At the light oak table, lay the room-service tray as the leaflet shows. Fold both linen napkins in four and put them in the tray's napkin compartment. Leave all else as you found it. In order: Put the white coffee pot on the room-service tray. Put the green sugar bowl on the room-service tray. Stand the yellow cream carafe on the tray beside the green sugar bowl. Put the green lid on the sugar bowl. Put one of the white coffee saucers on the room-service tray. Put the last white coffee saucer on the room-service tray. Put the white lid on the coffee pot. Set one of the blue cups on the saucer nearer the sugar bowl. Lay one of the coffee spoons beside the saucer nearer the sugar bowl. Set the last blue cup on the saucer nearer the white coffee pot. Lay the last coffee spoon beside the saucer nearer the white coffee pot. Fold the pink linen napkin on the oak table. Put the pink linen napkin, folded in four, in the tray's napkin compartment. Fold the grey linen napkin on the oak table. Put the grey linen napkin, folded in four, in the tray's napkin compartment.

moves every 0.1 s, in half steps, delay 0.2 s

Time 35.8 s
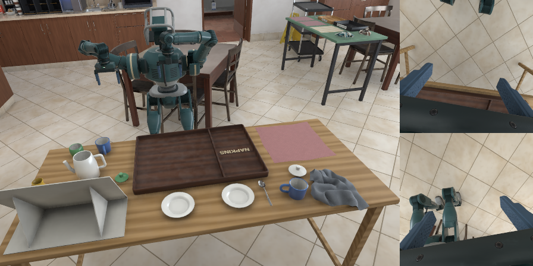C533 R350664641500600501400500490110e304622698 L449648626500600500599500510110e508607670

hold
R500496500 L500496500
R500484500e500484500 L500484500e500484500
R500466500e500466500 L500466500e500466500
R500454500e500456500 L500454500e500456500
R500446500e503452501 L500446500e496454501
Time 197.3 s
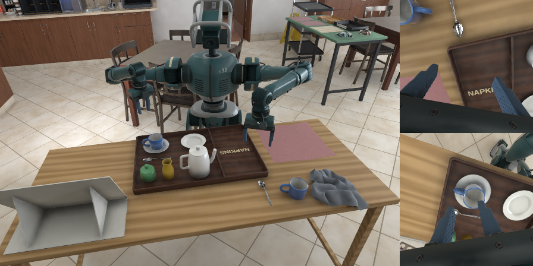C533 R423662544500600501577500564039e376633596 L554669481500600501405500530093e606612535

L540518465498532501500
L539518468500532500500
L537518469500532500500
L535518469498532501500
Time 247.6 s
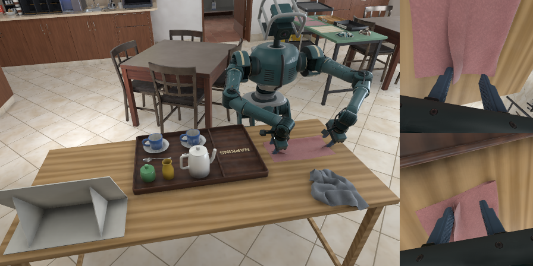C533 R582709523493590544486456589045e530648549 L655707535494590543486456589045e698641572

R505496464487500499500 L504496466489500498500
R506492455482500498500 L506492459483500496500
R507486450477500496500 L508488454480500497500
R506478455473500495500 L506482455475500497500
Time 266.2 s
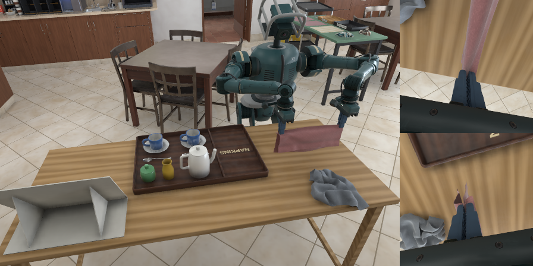C533 R584675507500600500485500599003e523630550 L656673518500600501484499599003e702621577

R494504541516500503500 L494504541516502503500
R493504550520500503500 L493504550520500503500
R491504555523500504500e491500504 L492504557523500504500e509498507
R490504557525498503500e491492504 L490504557525500503500
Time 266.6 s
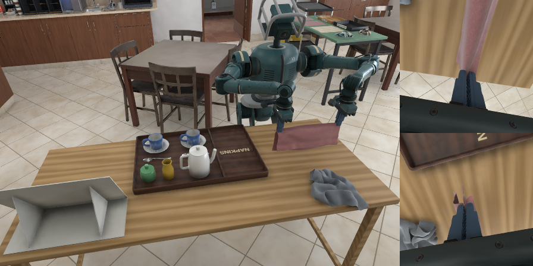C533 R583675514499600509485491598003e522630550 L655674524499600509485491598003e703622577

R490504559525500503500e491490504 L490504559525500503500
R493504560525500503500e491494504 L492504559525500503500
R493504560525500503500e493494503 L493504560525500503500
R490504559525498503500e489488506 L491504561525500503500
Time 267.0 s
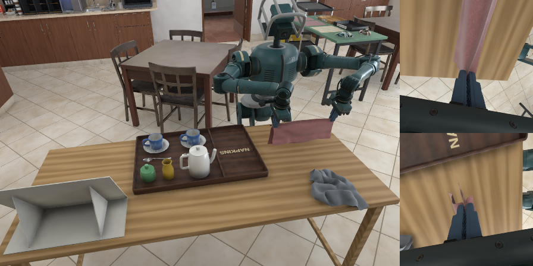C533 R581676526496596527486473595003e520630551 L653675537496596527486473595003e705622578

R490502559525500503500e493494503 L490504559525500503500
R492502557523500504500e493498503 L490502557525500503500
R493502554523500504500e491490505 L490502553523500504500
R492502548520500503500 L492502548520500503500
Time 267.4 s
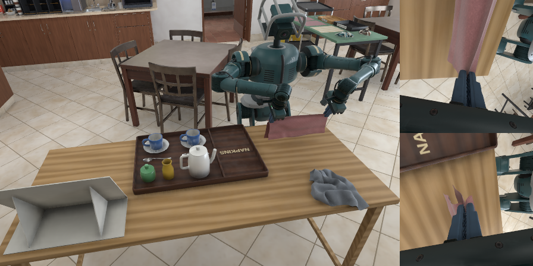C533 R579677539493590544487456589003e518628552 L651675550494590544486456589003e707624579

R495500536516500503500 L495500538516500503500
R495502526511500502500 L497500525511500502500
R499502513 L499500513
hold
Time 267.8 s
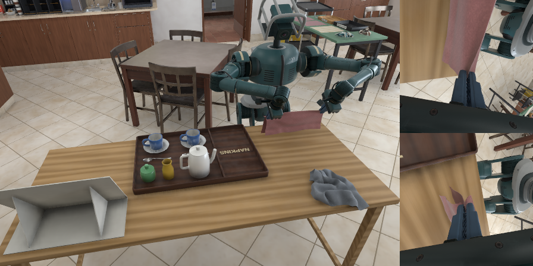C533 R578677549492583556488444582003e516628553 L650676559492583556488444582003e708627580

hold
hold
hold
hold
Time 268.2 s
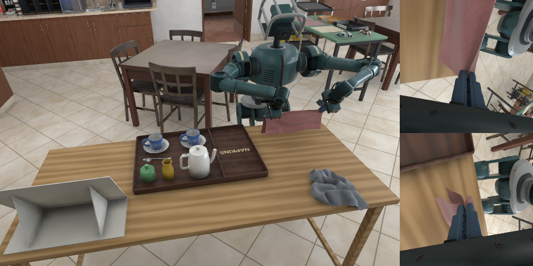C533 R578677550491582557488443581003e516628553 L650676560491582557488443581003e709627581

hold
hold
hold
hold
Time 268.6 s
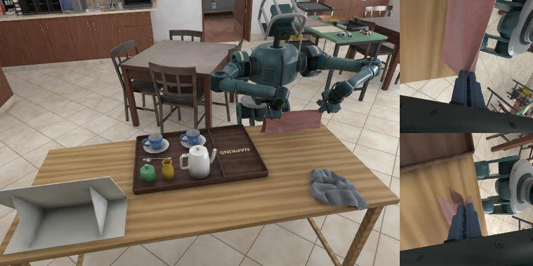C533 R578677550491582557488443581003e516628553 L650676560491582557488443581003e709627580

hold
hold
hold
hold
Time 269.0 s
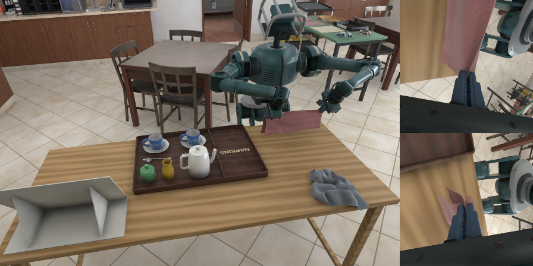C533 R578677550491582557488443581003e516628553 L650676560491582557488443581003e709627580

hold
hold
hold
R501506497 L500506496
R502514493 L501514491
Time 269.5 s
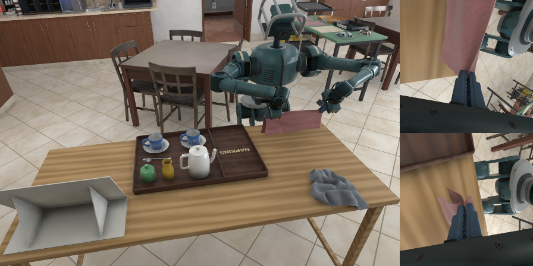C533 R578677550491582557488443581003e516628553 L650676560491582557488443581003e709627580

R501522487 L501522487
R503526484 L501526485
R502528482 L502528482
R503526480502498499500 L503528480
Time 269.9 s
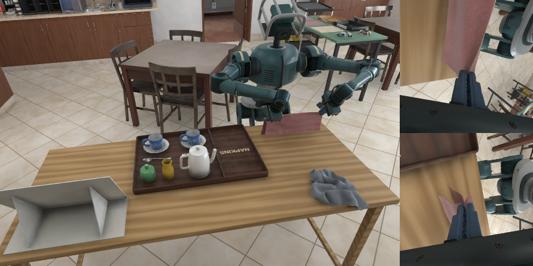C533 R578681548491582557488443581003e517630553 L650679558491582557488443581003e708628580

R504526477 L504528477
R504526477503500501500 L503526475503500501500
R503524475504500500500 L503524475504500500500
R503524475506500500500 L503522475506500500500
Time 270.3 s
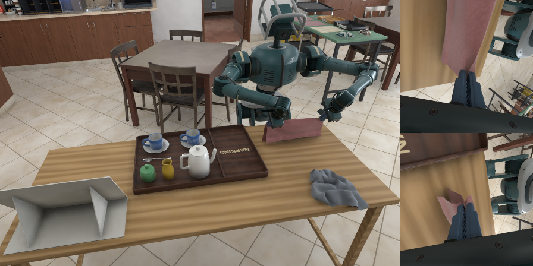C533 R579687543491581558487442580003e520633551 L651685553491582557488442581003e706632578

R503522473504500500500 L503522475507500502500
R505518473504500500500 L505520473
R505516473504500500500 L504516471504500500500
R505516473504500500500e535498491 L504516471504500500500e484508491
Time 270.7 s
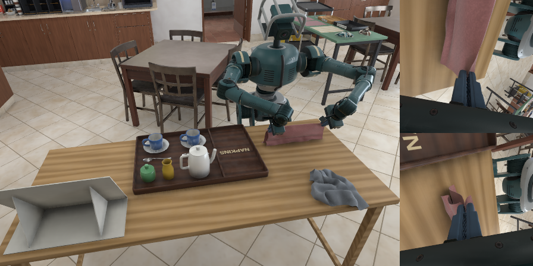C533 R580691538491579561488439578003e525636549 L651690548490579561488438578003e701635574

R506516470505500502500e541492491 L504514471504500500500e472508483
R505512468504500500500e542500493 L506512470504500500500e468508484
R504510471504500500500 L506512470504500500500e465502481
R503508473504500500500 L505510473504500500500e464496484
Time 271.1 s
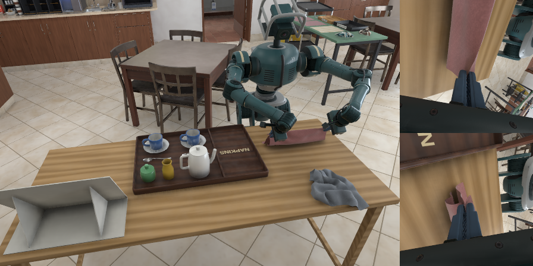C533 R581695531490576564488435575003e532637548 L652693541490576564489436576003e696638571

R503506480 L502504478
R503504486 L503504484
R502504493501500502500
hold
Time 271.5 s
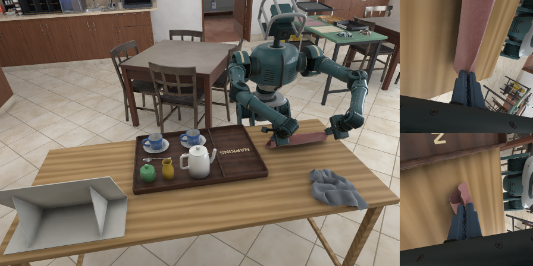C533 R581696526490575566488433574003e540639547 L653695536489575566489433574003e688638567

R500500500500500500500
hold
L500500500502500499500
hold
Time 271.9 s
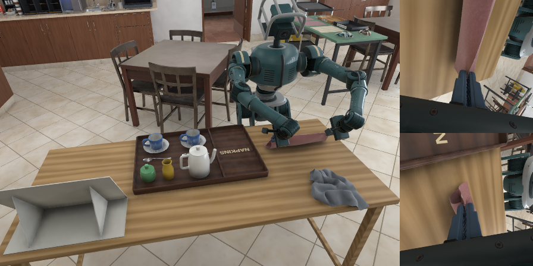C533 R582697526490574566489433573003e541640547 L653695536490575566489434574003e687638567

L500500500
hold
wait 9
R500502496 L501502497
R502506493 L502506493
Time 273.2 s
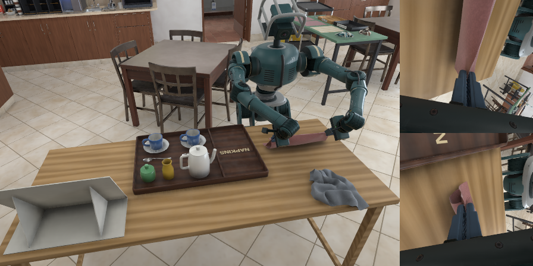C533 R582696525490574566489433574003e541640547 L653695535490574566489433573003e687639567

R502512489 L500512489
R501514487 L501514487
R501516487 L503514486
R503516486 L501514487
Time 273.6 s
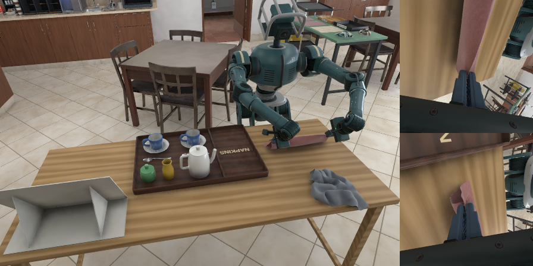C533 R582698524490574566489433574003e543641547 L653697534490574566489433573003e685640566

R503514484 L501514487
R503514486 L503514484
R500512489 L502510489
R500508494 L502506493
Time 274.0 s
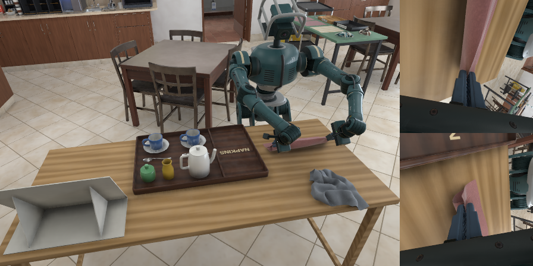C533 R582701520490574566488433573003e549643547 L654700531490574566489433573003e680642565

hold
L500502500
R499500498
hold
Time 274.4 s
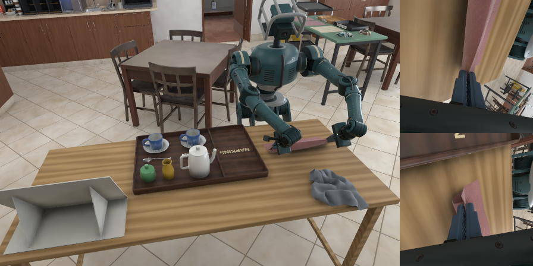C533 R583703519490574566488433574003e553645547 L654701529490574566489433573003e677644564

hold
R500500500502500499500
hold
hold
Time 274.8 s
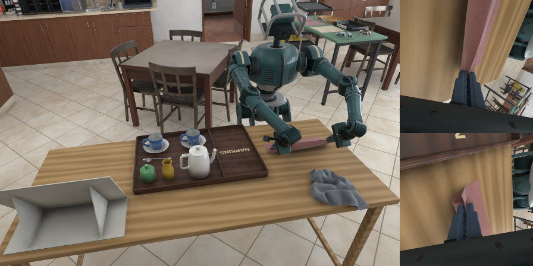C533 R583702519490574566489433574003e553645547 L654701529490574566489433573003e677644564

hold
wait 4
R500492504 L499492503
R498482507 L500482504
R498472511498500501500 L499472509
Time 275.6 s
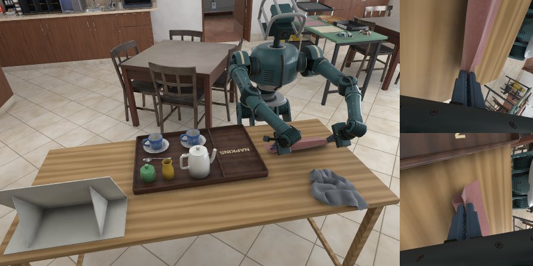C533 R583702519490574567488433573003e554646547 L654701529490574566489433573003e677644564

R499466513 L499466513
R499462513 L499462513498502501500
R499460513e476464498 L499462513
R497460516 L499460513500500500500
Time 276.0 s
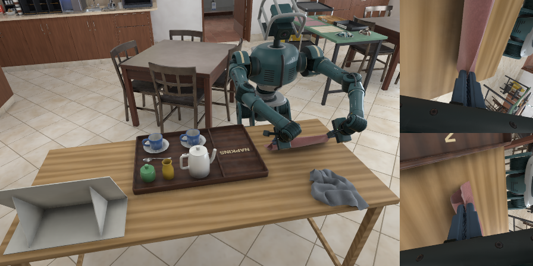C533 R582696522490575566489433574003e547641547 L654695532490574566489433574003e682640565

R497460514e479462501 L497460514e514460508
R499460513e484460504 L497462514e511460507
R497460514e487460505 L499462513e514464510
R499464513e487468505 L499464513e509466507
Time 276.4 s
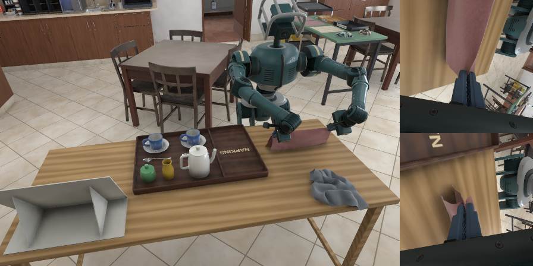C533 R582688525490575566489433574003e542634547 L653686535490575566489434574003e686633567

R498468511 L498466511e507468508
R497474510 L499474509
R498482507 L500482506
R501490504
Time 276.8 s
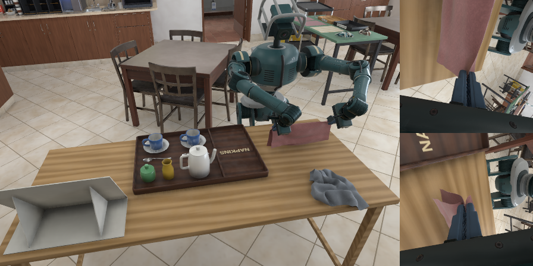C533 R581680527490575566489433574003e539627548 L653679537490575566489434574003e689626568

L500498500
hold
hold
hold
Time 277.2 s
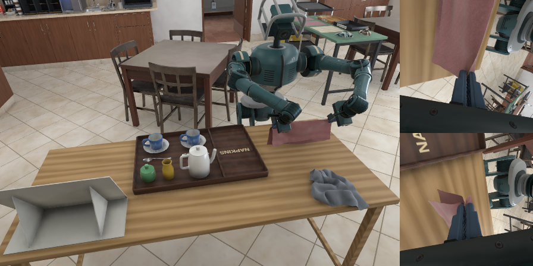C533 R581678528490574566489433574003e538625548 L653677538490575566489434574003e689624569

hold
hold
hold
hold
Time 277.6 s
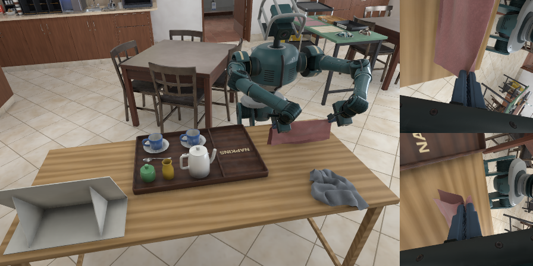C533 R581678528490574566489433574003e538625548 L653677538490575566489434574003e689624569

hold
hold
hold
hold
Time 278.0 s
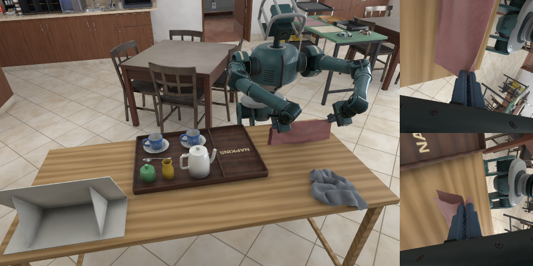C533 R581679528490574566489433574003e538625548 L653677538490575566489434574003e689624569

hold
hold
R500502496494500500500 L501502497495500498500
R501506491487500499500 L502506493487500499500
R500510489481500496500 L501510491480500499500
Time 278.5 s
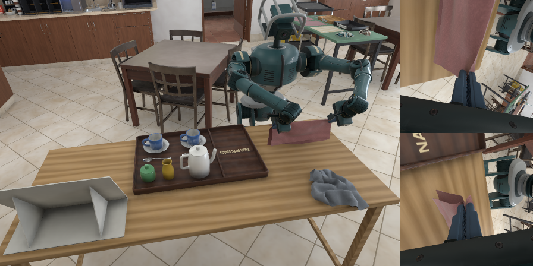C533 R581679528490575566489434574003e538625548 L653677538490575565489434574003e689624569

R500512489477500496500 L502512489477498496500
R502512489475500497500 L500514489474498495500
R502514489473500497500 L501514491475500497500
R502514493475500497500 L502514493475500497500
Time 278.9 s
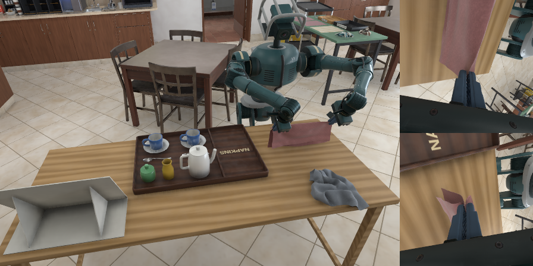C533 R581681526492584554487446583003e535623549 L653679536492584553487446583003e693622571

R500514494477500496500 L502514495478500498500
R499514498480502497500 L501514497480500497500
R499514503481502496500 L499514503481500496495
R498514511481500496500 L498514511482500498500
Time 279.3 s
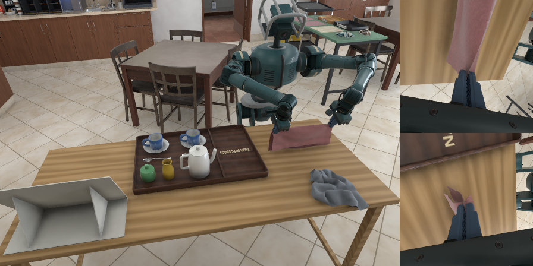C533 R582684524494592538486462591003e529620550 L654683534494592538486462591003e698619574

R498514518482500498500 L496514519482500498500
R497514525482500498500 L497514525482500498500
R495514527484500497500 L496516529484500497500
R494516530486500497500e473486514 L495516532486500497500e520486520
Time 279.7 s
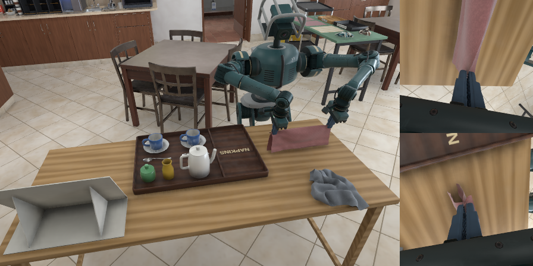C533 R581687527496597525486475596003e523618553 L653686537496597525485475596002e703618578

R495516532489500498500 L497516531489500498500
R496516529491500499500 L496516529491500499500
R497518525494500500500 L495516527494500500500
R496518523496500500500 L497516525496500500500
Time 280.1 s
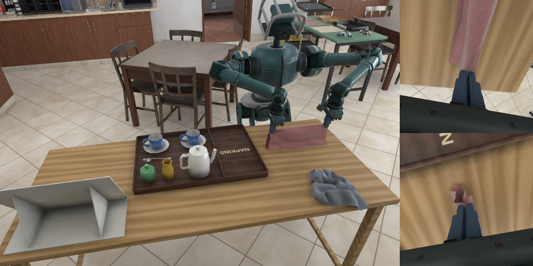C533 R580691534498599515485485598003e516615556 L652689544498599515485485598002e707615583

R497518525496500500500 L498518522496500500500
R497518525496500500500 L498518522
R496518523 L497520525497500499500
R496520523497500499500 L497520525497500499500
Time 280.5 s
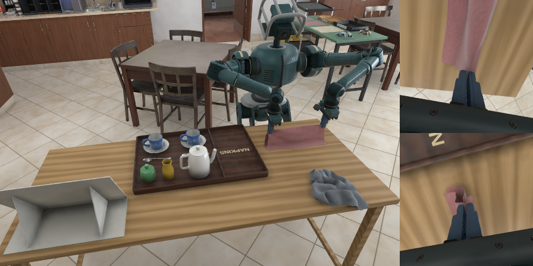C533 R580695539498599511485489598003e514616557 L651693549498599511485489598002e710616585

R496520523 L496520523497500499500
R496520523 L496518523
R496520523 L496520523
R497520525 L497520525
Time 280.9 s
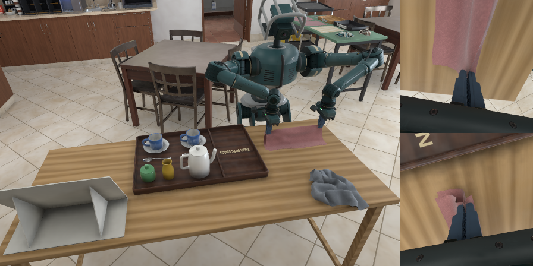C533 R579699544499600509485491598003e512617557 L650697554499600509485491598002e711617585

R497520525503502501500 L497520525503500501500
R497520525507500502500 L497518525507500502500e499504498
R497520525509500501500 L497518525509500501500
R497518525511500502500 L496518523511500502500
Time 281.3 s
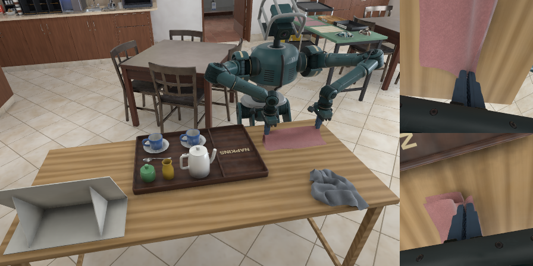C533 R578703549498599511486489598003e511619557 L650702560498599511485489598002e712619586

R496516523511500502500 L498516522511500502500
R497512516509500501500 L498512518509500501500
R498508511506500500500 L498508511506500500500
L498504507
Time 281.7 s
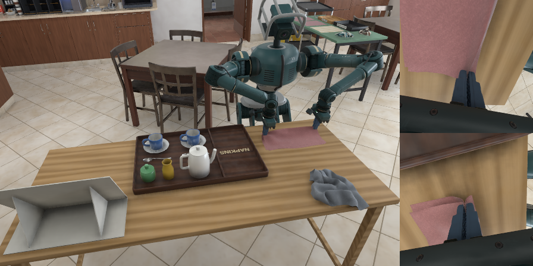C533 R577707554497598518485481597003e511621556 L649705564497598519485481597002e712621585

L501502502
R500500500
hold
hold
R500502500510500503500 L500502500510500503500
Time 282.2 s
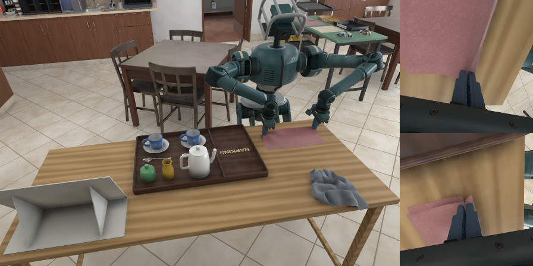C533 R577708555497598520485479597003e511622556 L649706566497598521485479597002e712621584

R500506500519500504500 L500506500519500504500
R500510500520500503500 L498510501520500503500
R501512502520498503500e517512489 L498510501519500504500
R501514504 L499512503511500502500
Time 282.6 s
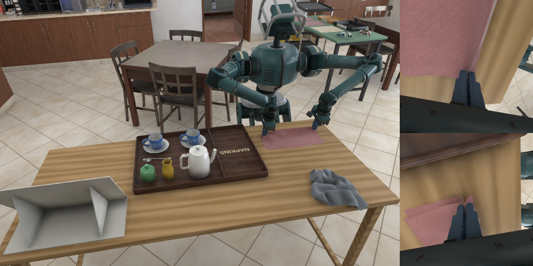C533 R577709555495596529486471595003e512624555 L649707566495596529485471594002e711623583

R501516502 L501516502
R499516503491502499500 L500518504491500499500
R498514505482502498500 L500514504482500498500
R498510507480500497500 L498510507480500497500
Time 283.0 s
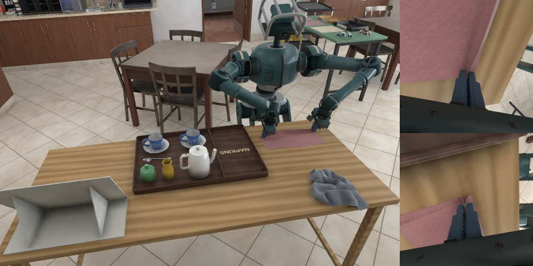C533 R577712556494594535486465592003e515626554 L649710566494594535486465592002e710626581

R500508506480500497500 L498508507480498497500
R498506507477500496500 L501508508478500498500
R499504509477500496500 L502506510477500496500e503482507
R499502509478500498500 L500506511479500495500
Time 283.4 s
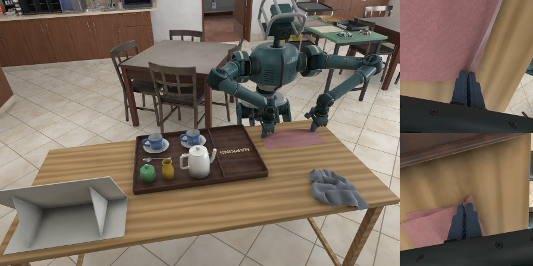C533 R577714557496598520485480597003e513625555 L648712567496598520485480597002e711625583

R498502507480500497500 L500506511481500494500
R498500505484500497500 L502506510484500497500
R498500505489500498500 L501506508489500498500
hold
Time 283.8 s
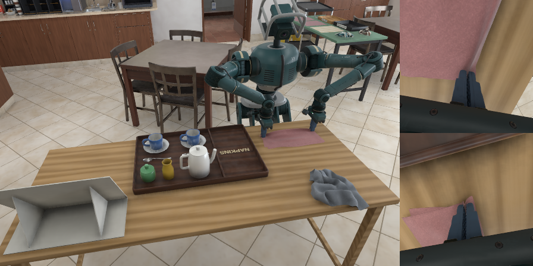C533 R577714559499600504485496599003e511622556 L648712569499600504485496599002e712621585

hold
hold
R501502502500500500504 L502504506501500497510
R500504504499500503507 L501504508501500497508
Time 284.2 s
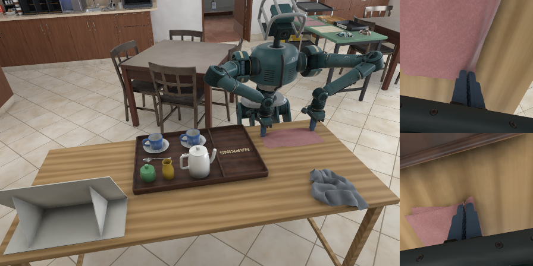C533 R576714560500600500485500599003e511622557 L648712569499600500485500599002e712621585

R498504505 L500502506500500500500
R498502505500500500505 L500500504500500500504
R498500507 L500500504
R498500507500500500505 L500500504500500500508
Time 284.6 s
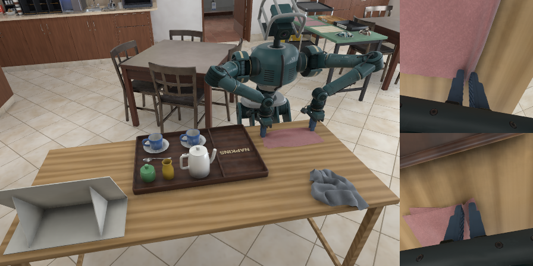C533 R576715560499600500485500599014e511622556 L648713571499600500485500599010e712621585

R500500506 L500500506
R500500504500500500505 L498500507500500500505
R500500504 L498500507
R500500504500500500505 L500500504500500500505
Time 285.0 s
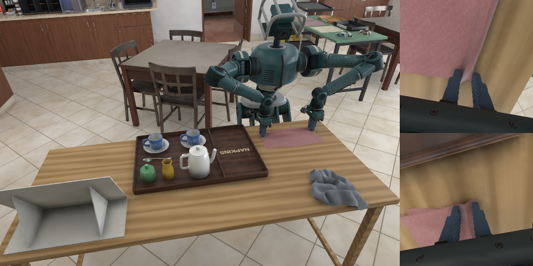C533 R576715562499600500485500599024e511622556 L648713572499600500485500599024e712621585

R500500506 L500500504
R498500507500500500505 L500500506500500500505
R498500507 L498500507
R498500505500500500505 L500500504500500500505
